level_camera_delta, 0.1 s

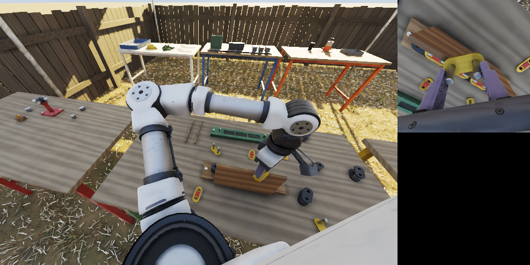R 222 409 231, 1 100 0, -82 1 -57, 48. Base. Camera 618, 0 71 71, 100 0 0

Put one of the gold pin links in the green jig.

R497498545501463500490 B500500500
